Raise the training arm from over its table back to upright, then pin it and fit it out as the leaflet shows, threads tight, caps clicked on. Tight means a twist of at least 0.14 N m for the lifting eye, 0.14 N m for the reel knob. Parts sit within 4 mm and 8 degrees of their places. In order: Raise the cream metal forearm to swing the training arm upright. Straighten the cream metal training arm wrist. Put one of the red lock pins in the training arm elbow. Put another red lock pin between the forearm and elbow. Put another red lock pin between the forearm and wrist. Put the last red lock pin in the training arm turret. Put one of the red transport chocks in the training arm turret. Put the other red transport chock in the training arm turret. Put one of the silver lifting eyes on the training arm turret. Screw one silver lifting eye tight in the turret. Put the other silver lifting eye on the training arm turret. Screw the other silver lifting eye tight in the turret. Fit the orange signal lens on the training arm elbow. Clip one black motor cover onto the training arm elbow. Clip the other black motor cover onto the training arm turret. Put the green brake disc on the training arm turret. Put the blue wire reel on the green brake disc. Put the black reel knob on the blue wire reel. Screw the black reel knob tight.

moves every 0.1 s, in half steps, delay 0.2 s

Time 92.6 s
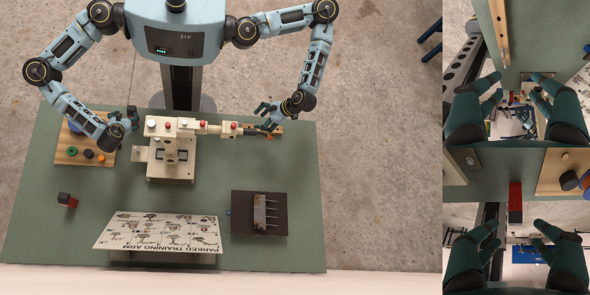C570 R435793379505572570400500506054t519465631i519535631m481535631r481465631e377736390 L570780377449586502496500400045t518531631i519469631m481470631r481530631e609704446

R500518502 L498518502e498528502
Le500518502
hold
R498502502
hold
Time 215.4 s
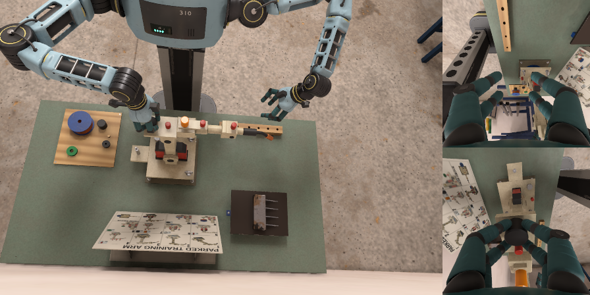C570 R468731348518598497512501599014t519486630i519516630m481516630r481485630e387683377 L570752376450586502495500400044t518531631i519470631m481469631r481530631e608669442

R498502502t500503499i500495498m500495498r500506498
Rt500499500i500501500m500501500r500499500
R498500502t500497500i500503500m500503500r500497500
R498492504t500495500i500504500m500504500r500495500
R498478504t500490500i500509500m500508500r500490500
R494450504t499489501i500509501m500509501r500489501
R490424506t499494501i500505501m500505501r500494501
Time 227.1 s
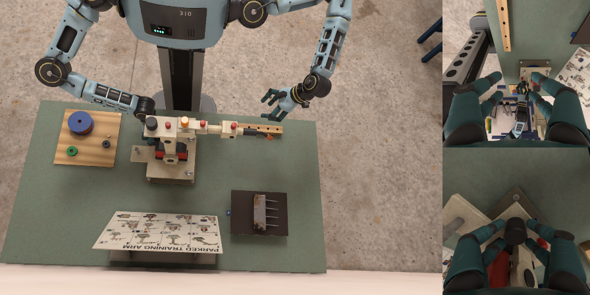C570 R465807366513598489567500574036t519473630i519526631m481526631r481474630e389724388 L570752376450586502495500400044t518531631i519470631m481469631r481530631e608669442

R458402502502496504500m500504501
R430402505504496504500m500503500e435434519
R402414507504494506500
R376436508504494506500
R362462509504492506500m500501500r500499500
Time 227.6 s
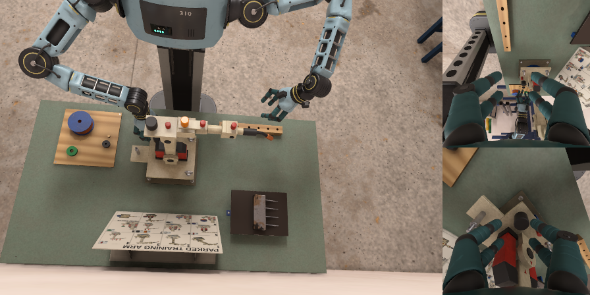C570 R458792366512599490565500576044t518470631i519530632m481530631r481470631e382717389 L570752376450586502495500400044t518531631i519470631m481469631r481530631e608669442

R350488507504492506500
R342508505504492508500
R338524504504494508500
R338536500504494508500
R342546497504494508500
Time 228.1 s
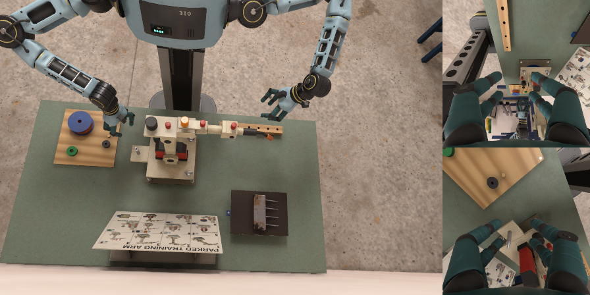C570 R426787367508599493561500579045t518469631i519530632m481530631r481470631e363703409 L570752376450586502495500400044t518531631i519470631m481469631r481530631e608669442

R352552493504494506500
R359558491504494506500
R363566484504494508500e496496510
R369574476502494508500e505508486
R376584468502494508500
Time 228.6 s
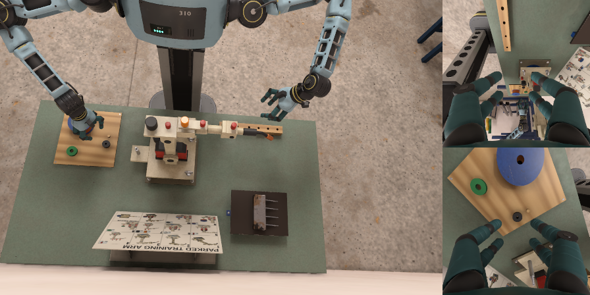C570 R399797365505600497558500582045t518469631i519530632m481530631r481470631e359700419 L570752376450586502495500400044t518531631i519470631m481469631r481530631e608669442

R392586459502494506500
R412582454502494506500
R436570457502494506500
R460552464
R479534477
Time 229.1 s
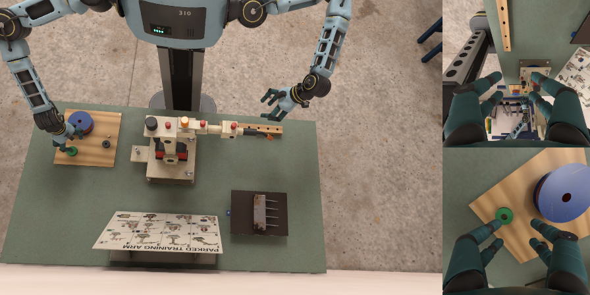C570 R377813358502600500554499584045t518469631i519530632m481530631r481470631e362705413 L570752376450586502495500400044t518531631i519470631m481469631r481530631e608669442

R491518486
hold
hold
hold
hold
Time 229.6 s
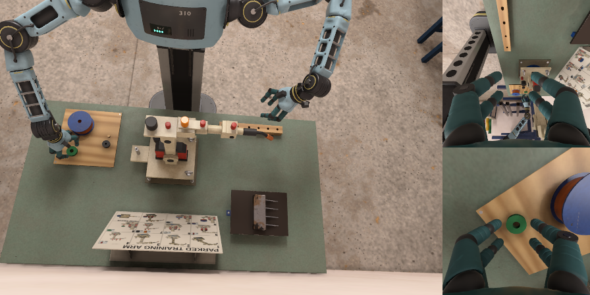C570 R373819354500600500553500585045t518469631i519530632m481530631r481470631e366710407 L570752376450586502495500400044t518531631i519470631m481469631r481530631e608669442

hold
hold
hold
R502498502
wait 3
R500504502
R500512502
R500524502
R502532500
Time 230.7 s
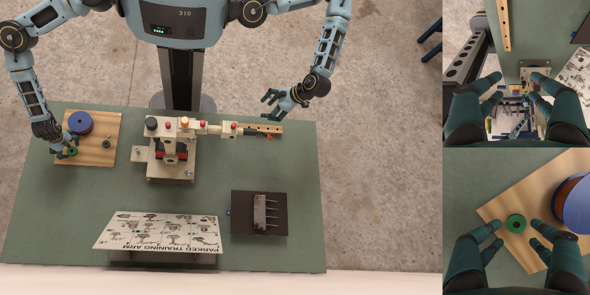C570 R373819354500600500553500585045t518469631i519530632m481530631r481470631e366710407 L570752376450586502495500400044t518531631i519470631m481469631r481530631e608669442

R502536500
R502536502t500505500i500495500m500495500r500505500
R500528502
R500522502498500502500t500506500i500494500m500495500r500505500
Rt500506500i500494500m500494500r500505500
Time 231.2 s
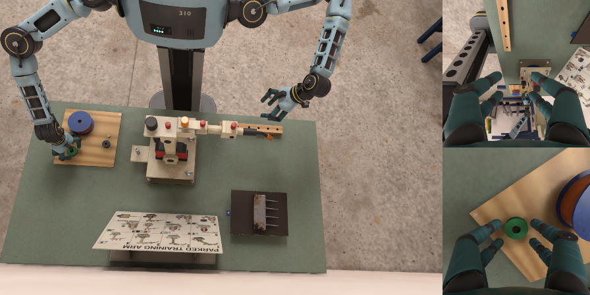C570 R373825354500600500553499585043t518470631i519530632m481530631r481470631e369714405 L570752376450586502495500400044t518531631i519470631m481469631r481530631e608669442

Rt500506500i500494500m500494500r500505500
Rt500506500i500494500m500494500r500505500
Rt500501500i500494500m500499500r500505500
Ri500498499r500505500
Rt500503499i500496499m500497499r500502500
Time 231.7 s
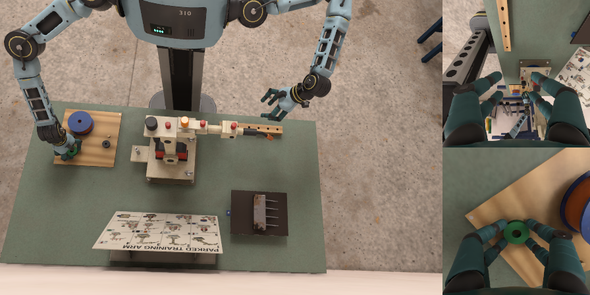C570 R373828354499600500553500585027t519479632i519522632m481523632r481478631e370715404 L570752376450586502495500400044t518531631i519470631m481469631r481530631e608669442

Rt500509497i500488496m500488496r500509497
Rt500514495i500479492m500479492r500517493
Rt500516494i500475490m500475490r500522490
hold
R500492502m500479492r500522491
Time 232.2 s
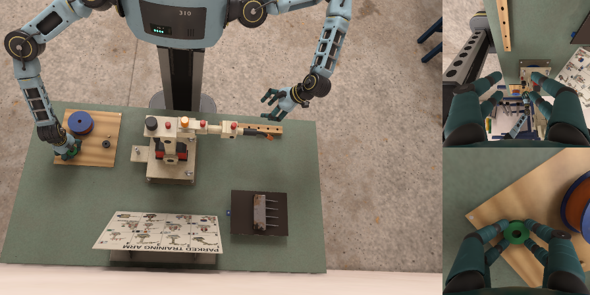C570 R373828354499600500553500585022t519482631i519520631m481520631r481481631e370715404 L570752376450586502495500400044t518531631i519470631m481469631r481530631e608669442

R500482502r500521491
R506462502
R514442501
R534418498
R554400497
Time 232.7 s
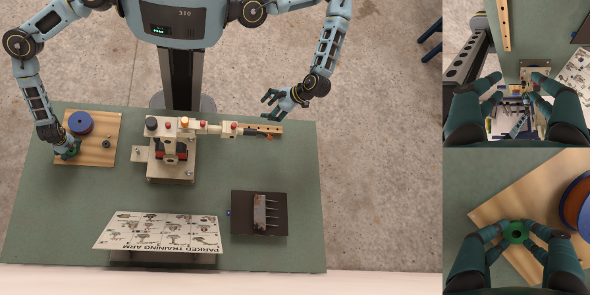C570 R373826354499600500553501585020t520483630i519519631m481519630r481481631e369714405 L570752376450586502495500400044t518531631i519470631m481469631r481530631e608669442

R582390496
R604390495
R618398492e496468490
R624408492
R632416492
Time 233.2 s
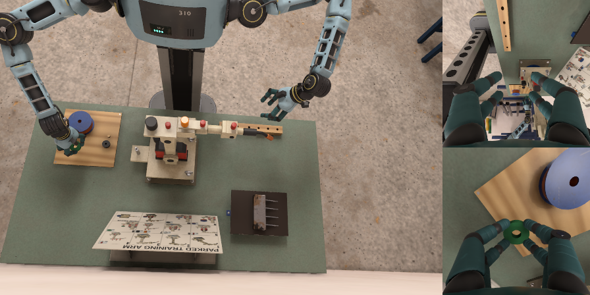C570 R387805353499600499553501585020t520483630i519519631m481519630r481481631e363704409 L570752376450586502495500400044t518531631i519470631m481469631r481530631e608669442

R640422493
R642428493
R642438493
R644452493
R644468493e566512415
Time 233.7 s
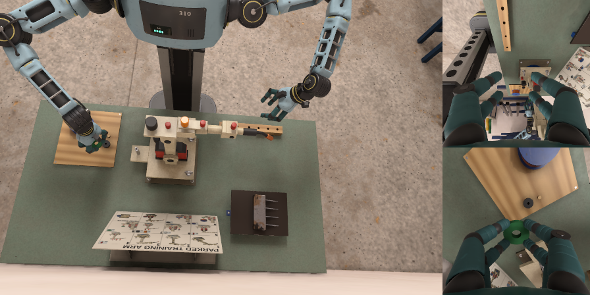C570 R411790351499600499553501585020t520483630i519519631m481519630r481481631e366702403 L570752376450586502495500400044t518531631i519470631m481469631r481530631e608669442

R634492494
R616516495500498498500
R584534496
R554542499i501478490m501479491r501522490
R528538503
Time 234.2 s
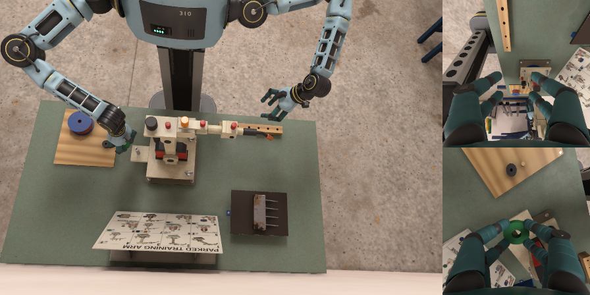C570 R439785349499600500553501585020t520483630i519519631m481519630r481481631e378705387 L570752376450586502495500400044t518531631i519470631m481469631r481530631e608669442

R512528501
Ri501478490m501479491r501522490
Ri501478490m501479491r501522490
R498502502i501478490m501479491r501522490
Ri501478490m501479491r501522490
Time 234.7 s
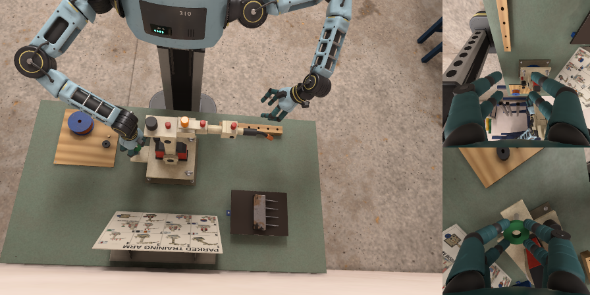C570 R446792349500600500553500585020t520483630i519519631m481519630r481482630e384710383 L570752376450586502495500400044t518531631i519470631m481469631r481530631e608669442

Ri501478490m501479491r501522490
Ri501478490m501479491r501522490
Rt498513495i501478490m501479491r501522490
Ri501478490m501479491r501522490
R496498502i501478490m502479491r501522490
Ri502478490m502478491r502522490
Ri502478490m502478491r502522490
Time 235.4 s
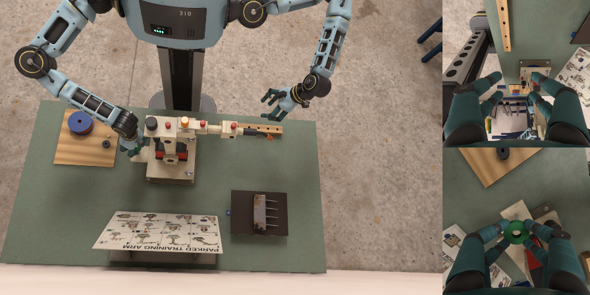C570 R446792349500600500552501585020t519483630i519519631m481519630r481482630e384710384 L570752376450586502495500400044t518531631i519470631m481469631r481530631e608669442

Ri502478490m502478491r502522490
Ri502478490m502478491r502522490
Ri502478490m502478491r502522490
Ri502478490m502478491r502522490
Ri502478490m502478491r502522490
R498502502i502478490m502478491r502522490
R498506502t499513496i502478491m502478491r502522490
R498512502500500498500i502478491m502478491r502522490
R498518502i502478490m502478491r502522490
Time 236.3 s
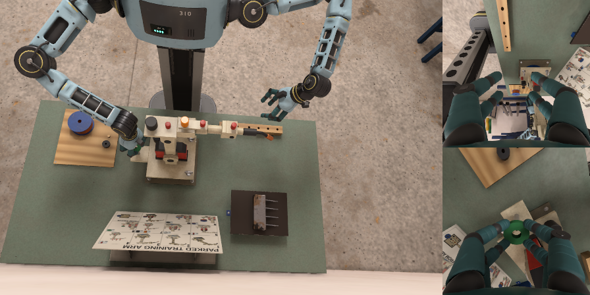C570 R446792349500600500552501585020t519483630i519519631m481519630r481482630e384710384 L570752376450586502495500400044t518531631i519470631m481469631r481530631e608669442

R498528502i502478490m502479491r502522490
R498534502i502478490m502479491r502522490
R498536504i502478491m502479491r502522490
R498536502i502478491m502478491r502522490
R498540502i502478491m502478492r502522490
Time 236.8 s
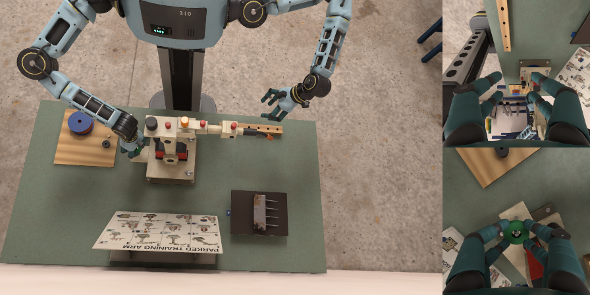C570 R446797349500600500553500585020t519483631i519519631m481519630r481482630e384712384 L570752376450586502495500400044t518531631i519470631m481469631r481530631e608669442

R498546502i502478491m502479492r502522490
R498552502i502478491m502479491r502522490
R498552504i502478491m502478491r502522490
R498546502i502478491m502478491r502522490
R498536502i502478491m502478491r502522490
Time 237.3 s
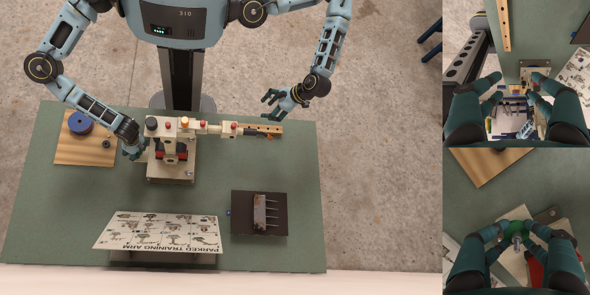C570 R446807349500600500552500585020t519483631i519519631m481519631r481482630e387716384 L570752376450586502495500400044t518531631i519470631m481469631r481530631e608669442

R498522502i502478491m502478491r502522490
R498512502i502478491m502478491r502522490
Ri502478491m502478491r502522490
Ri502478491m502478491r502522490
R498506502i502478491m502478491r502522490
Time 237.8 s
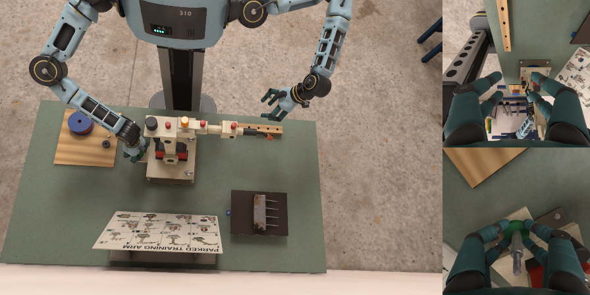C570 R446812349500600500552500585020t519483631i519519631m481519631r481482630e389719384 L570752376450586502495500400044t518531631i519470631m481469631r481530631e608669442

Ri502478491m502478491r502522490
Ri502478491m502478491r502522490
Rt499510497i502483494m502483494r502517493
R498504502t500503499i501494498m501494498r501506498
R498502502t500499500i500501500m500501500r500499500
Rt500497500i500503500m500503500r500497500
R498500502t500495500i500505500m500505500r500495500
R498494504t499487500i500512500m500511500r500489500
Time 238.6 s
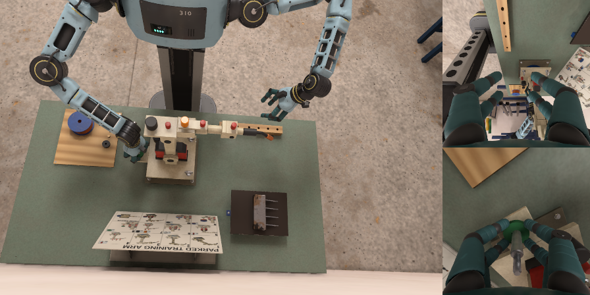C570 R446812349500600500552500585023t519481631i519520631m481521631r481480631e389719384 L570752376450586502495500400044t518531631i519470631m481469631r481530631e608669442

R498482504t499486500i500513500m500512500r500488500
R498458502t499489500i500509500m500507500r500493500
R498434502t500498500i500502500m500501500r500498500e480466497
R494416504t500502500e472456499
R488410509t500494500i500507500m500507500r500492500
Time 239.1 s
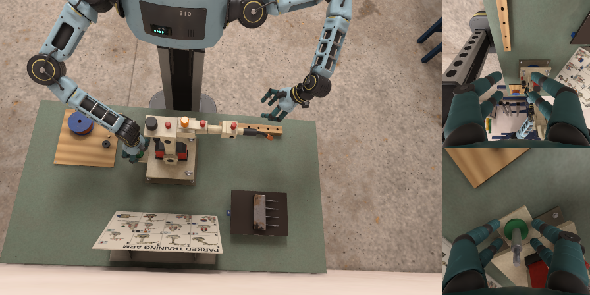C570 R446808349500600500552500585050t518467631i519532631m481532631r481469631e388718384 L570752376450586502495500400044t518531631i519470631m481469631r481530631e608669442

R473420515t500481500i500519500m500520500r500480500
R453438526t500470500i500530500m500531500r500470500
R424466542t500476500i500526500m500527500r500474500
R399492557t500486500i500518499m500518499r500482499
R383514566t500494499
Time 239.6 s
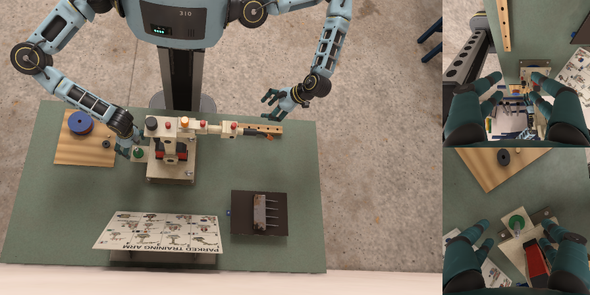C570 R441793351501600499553501585093t518444631i519553632m481553632r481447632e381710386 L570752376450586502495500400044t518531631i519470631m481469631r481530631e608669442

R375528570t500497500i500504500r500496500
R371540572m500501500
R369546574502502502500
R369550574
R371550574
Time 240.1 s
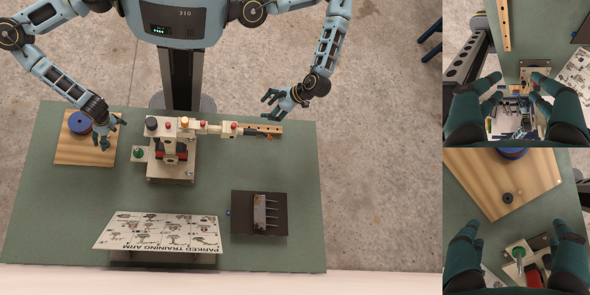C570 R418797364501600499552500585112t518434631i519566631m481566631r481434631e366705404 L570752376450586502495500400044t518531631i519470631m481469631r481530631e608669442

R373550570
R377550570
R387548565
R399542559
R422532544
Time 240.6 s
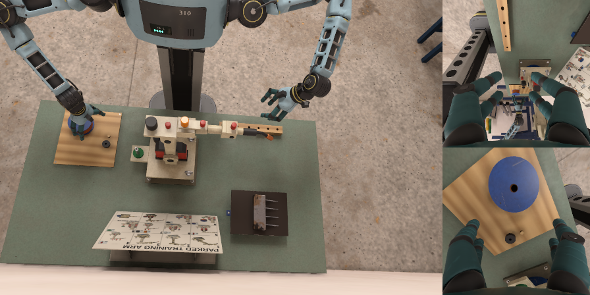C570 R392807378501600500553500585112t518434631i519566631m481566631r481434631e359701421 L570752376450586502495500400044t518531631i519470631m481469631r481530631e608669442

R445522531
R471512517
R486504509
R496500504500500502500
hold
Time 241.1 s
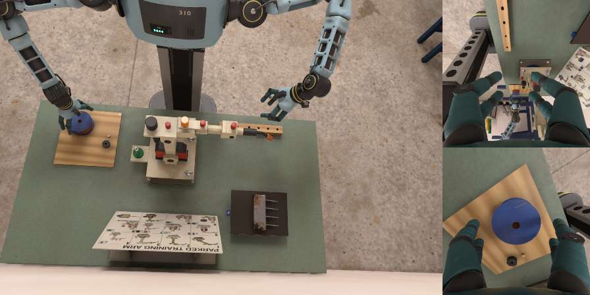C570 R379813385500600500553500585112t518434631i519566631m481566631r481434631e358698428 L570752376450586502495500400044t518531631i519470631m481469631r481530631e608669442

hold
hold
R500506500
R502512500
R502522500
R502532502
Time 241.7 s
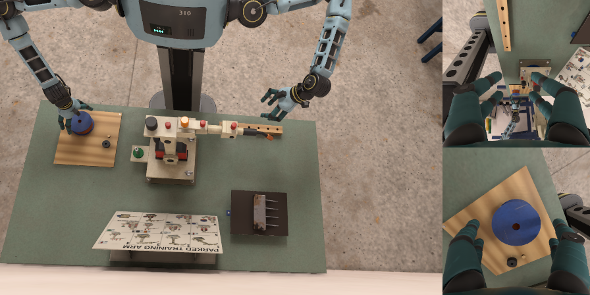C570 R379813385499600500553500585112t518434631i519566631m481566631r481434631e358698428 L570752376450586502495500400044t518531631i519470631m481469631r481530631e608669442

R500536502
R502536502t500505500i500495500m500494500r500505500e507516474
R500530502
R500522500498500500500t500505500m500495500
Rt500504500i500496500m500495500r500504500
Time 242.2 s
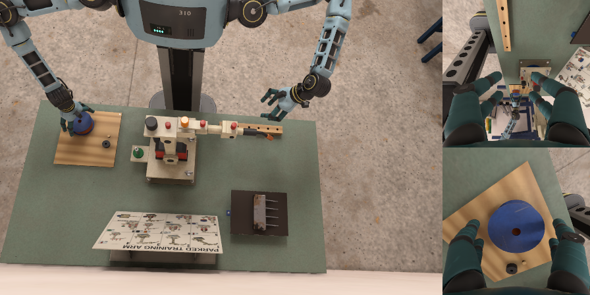C570 R379819385500600501553500585112t518435631i519565631m481565631r481435631e359702424 L570752376450586502495500400044t518531631i519470631m481469631r481530631e608669442

Rt500505500i500496500m500495500r500504500
Rt500504500i500496500m500495500r500504500
Rt500504500i500496500m500495500r500504500
Rt500504500i500496500m500495500r500504500
Rt500504500i500496500m500495500r500504500
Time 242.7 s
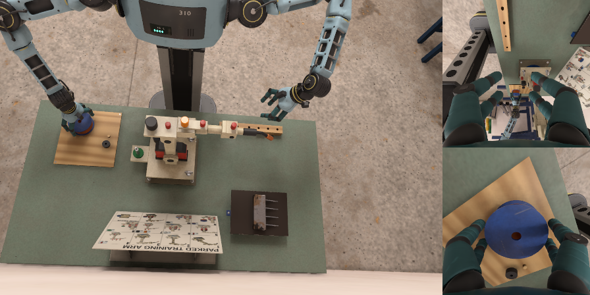C570 R379822385500600500553500585097t518444631i519557631m481555631r481442631e359703422 L570752376450586502495500400044t518531631i519470631m481469631r481530631e608669442

Rt500504500i500496500m500495500r500504500
Rt500504500i500496500m500501500r500504500
Rt500499500i500501500m500499500r500499500
Rt500508501i500487501m500485501r500512501
Rt500517500i500473500m500470499r500527500
Rt500525499i500462497m500462496r500537497
R498492502i500464497
R500480502
R504456500
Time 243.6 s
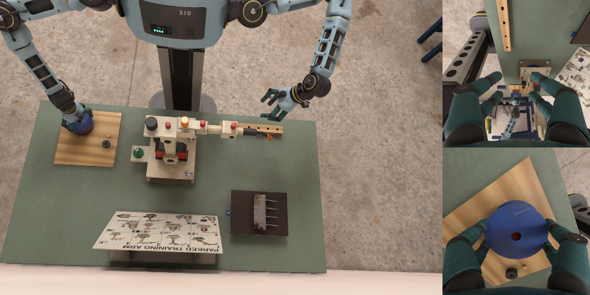C570 R379822385500600500553500585083t519451631i519551632m481549631r481450631e359703422 L570752376450586502495500400044t518531631i519470631m481469631r481530631e608669442

R512430493
R529408487
R545398478
R568384467
R586386454
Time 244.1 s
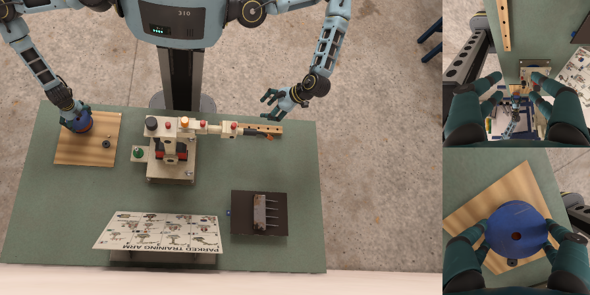C570 R382812384500600500553500585083t519451631i519551632m481549631r481450631e358699426 L570752376450586502495500400044t518531631i519470631m481469631r481530631e608669442

R605394443
R617408438
R627420434
R633428432e527518395
R637438429
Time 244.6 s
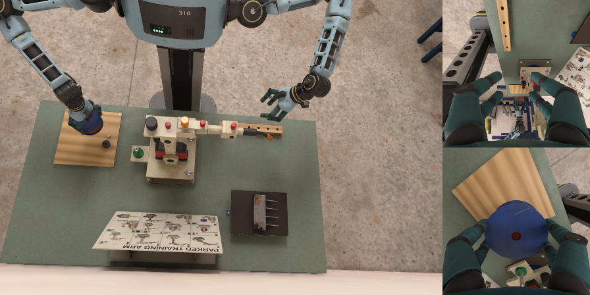C570 R400792374499600500553501585083t519451631i519551632m481549631r481450631e358697425 L570752376450586502495500400044t518531631i519470631m481469631r481530631e608669442

R637444427
R637454429
R635466432
R623480438
R606496447
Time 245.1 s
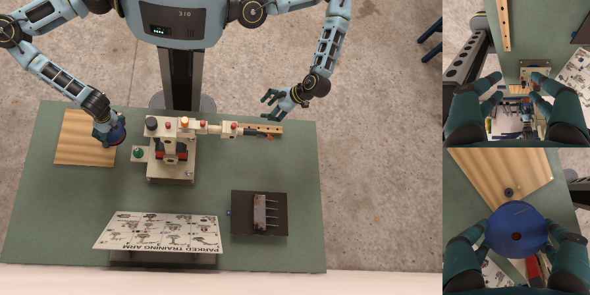C570 R427782359499600500553500585083t519451631i519551632m481549631r481450631e366701402 L570752376450586502495500400044t518531631i519470631m481469631r481530631e608669442

R578510462
R555522473
R529522487
R514518495
hold
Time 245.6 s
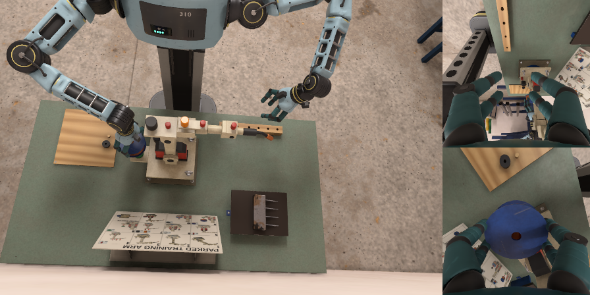C570 R445784349499600500553500585083t519451631i519551632m481549631r481450631e380706385 L570752376450586502495500400044t518531631i519470631m481469631r481530631e608669442

hold
hold
R498494502
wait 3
R498496502
R498502502
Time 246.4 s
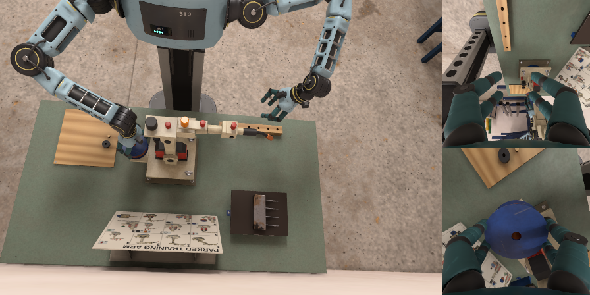C570 R446786349500600500553500585083t519451631i519551632m481549631r481450631e382708384 L570752376450586502495500400044t518531631i519470631m481469631r481530631e608669442

R498510502e506500496
R498520502502500500500e508504496
R498528504e510508496
R500532504
R500534504
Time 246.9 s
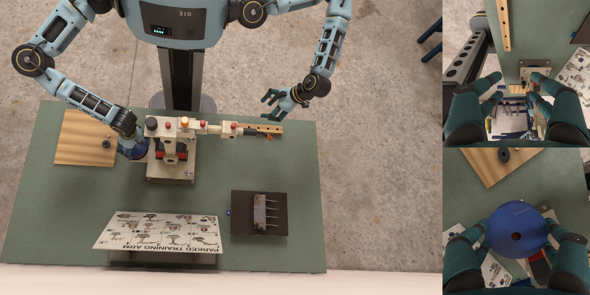C570 R446789349499600500553500585083t519451631i519551632m481549631r481450631e383708384 L570752376450586502495500400044t518531631i519470631m481469631r481530631e608669442

R500538504
R498544502
R498544502
R498538502i501464497m501464495r501535497
R498524502i501464497m501464495r501535497
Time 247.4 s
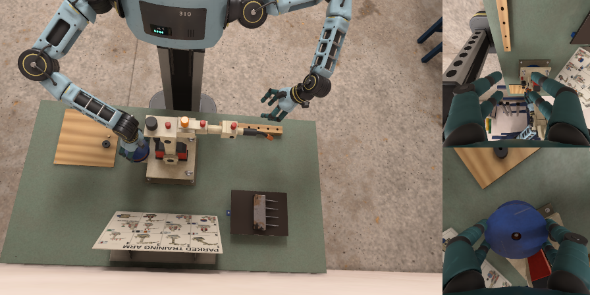C570 R446798349499600501553499585083t519451631i519551632m481549631r481450631e385712383 L570752376450586502495500400044t518531631i519470631m481469631r481530631e608669442

R500512502i501464497m501464495r501535497
Ri501464497m501464496r501535497
Ri501464497m501464496r501535497
Ri501464497m501464495r501535497
R498498502i501464497m501464495r501535497
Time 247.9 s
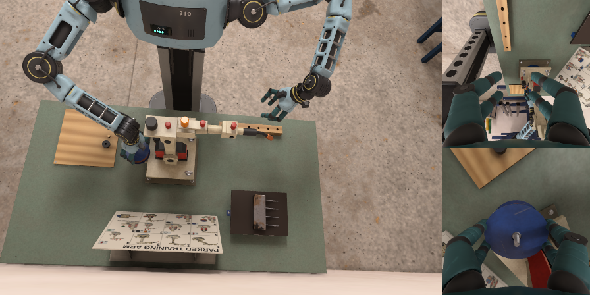C570 R446803349499600501553500585083t519451631i519551632m481549631r481450631e387715383 L570752376450586502495500400044t518531631i519470631m481469631r481530631e608669442

Ri501464497m501464495r501535497
Ri501464497m501464496r501535497
R498502502t499511501i501482501m501481500r501518501
Rt500499500i500501500m500499500r500499500
Rt500498500i500502500m500502500r500498500
Rt500496500i500504500m500504500r500496500
R498494502t500490500i500510500m500510500r500490500
R498484502t500485500i500514500m500517500r500486500
R498466502500496500500i500510500m500512500r500490500
R496446502500492500500t500495500
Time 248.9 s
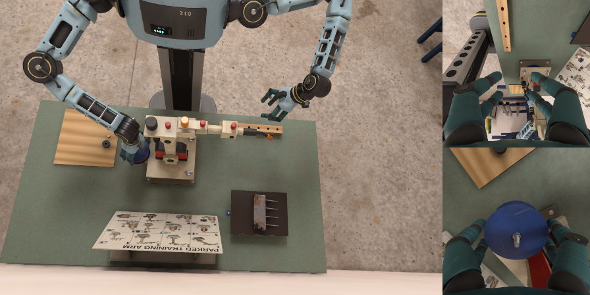C570 R446803349499600501553500585101t519442631i519559632m481557631r481442631e387715383 L570752376450586502495500400044t518531631i519470631m481469631r481530631e608669442

R488432503500482500500t500512500i500489500m500488500r500511500
R476426503500466500500
R460434506500446500500t500510499i500490499r500510499
R448448508500428500500t500510499i500491499m500490499r500509499e457454522
R437466513500416500500t500511499i500490499m500490499r500510499
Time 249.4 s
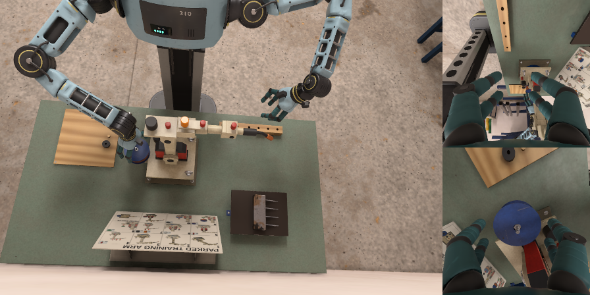C570 R443790349500600500539500592093t519446631i519555632m481555632r481445632e381708385 L570752376450586502495500400044t518531631i519470631m481469631r481530631e608669442

R433482515500408500500t500512500i500489500m500489500r500511500
R431498517502406500500t500513500i500488500m500488500r500512500
R433512519502404500500t500513500i500488500m500488500r500512500
R435526521500404500500t500512500i500488500m500488500r500512500
R437538523500400500500t500512500i500488500m500488500r500512500
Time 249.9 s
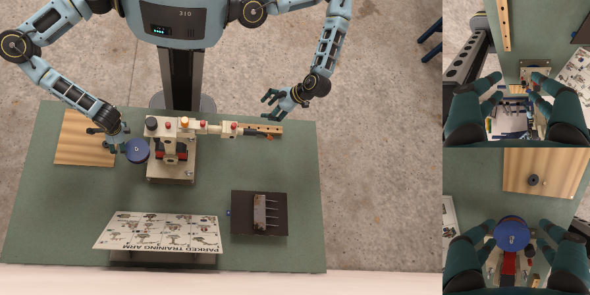C570 R432786351500600500484500599063t519462631i519542631m481541631r481459631e374703391 L570752376450586502495500400044t518531631i519470631m481469631r481530631e608669442

R441548525500400500500t500505500i500488500m500488500r500512500
R447554525500400500500t500505500i500490500m500495500r500505500
R453556524500402500500i500494500m500494500r500505500e491504516
R457558524500404500500i500497499m500496499r500504499e494502510
R461560524500404498500t500508498i500488496m500486496r500514496
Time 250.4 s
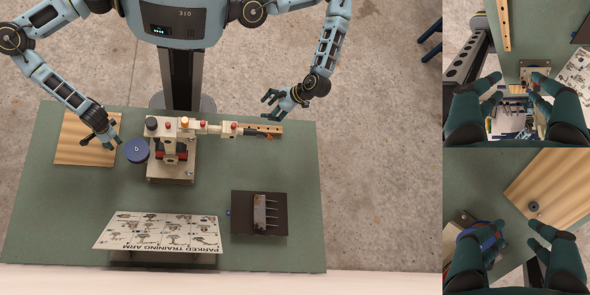C570 R420795355500600500425500566034t519475631i519526631m481527631r481473631e369703397 L570752376450586502495500400044t518531631i519470631m481469631r481530631e608669442

R463562522500404498500t500503499i500495499m500495499r500504499
R465564522500404498500t500499501i500501501m500501501r500499501
R469564521498404500500
R473562521498410500500
R475558519498418500500
